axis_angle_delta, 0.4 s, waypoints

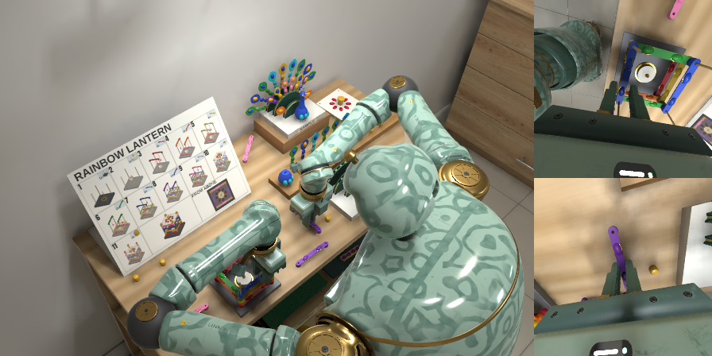R 413 -160 24, 1 0 -100, -15 -99 0, 11. L 379 77 92, 0 0 -100, 99 -14 0, 22. Base. Camera -29 555 1166, 42 -50 -76, -77 -64 0

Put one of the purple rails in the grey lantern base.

right position: 0.0 7.7 8.0; rotation: 0.18 0.98 -0.02 0.6; gripper: 0.0
left position: 0.0 5.5 7.6; rotation: -0.04 -0.04 -1.00 3.7
base: 0.0 0.0 0.0
